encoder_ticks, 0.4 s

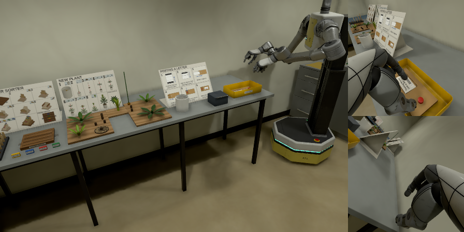R joints 19 20 -44 118 -13 -63 28, 605 -51 921, 50 0 -87, 77 47 44, 27, tips 14 21 134, 16 81 135, 7 47 80, -11 44 72. L joints 11 82 -44 133 13 -45 112, 529 326 949, 21 -44 -87, -93 -35 -5, 29, tips 13 -19 134, 16 -82 136, 7 -47 80, -11 -43 71. Torso joints 761. Base. Camera 709 2234 1530, 25 -85 -47, -97 -25 -5
2259,2277,1543,3390,1905,1329,2369,27,14,21,134,16,81,135,7,47,80,-11,44,72,2176,2985,1552,3566,2199,1539,3318,29,13,-19,134,16,-82,136,7,-47,80,-11,-43,71,761,0,0,2048

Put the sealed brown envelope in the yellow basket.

done
